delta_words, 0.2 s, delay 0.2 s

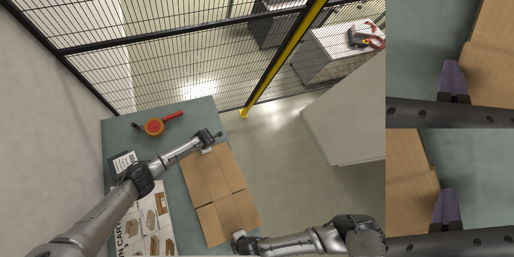R 206 859 -207, 1 100 -2, 34 -2 -94, 0. L 52 858 219, -1 100 2, 34 2 -94, 0. Base. Head 0 69. Camera 1758, 0 93 36, 100 0 0

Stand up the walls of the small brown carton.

R left 7 up 31 away 23 tipaway 1 open 1 L right 4 up 31 away 2 tipnear 1 cw 1 tipright 1 B500500500
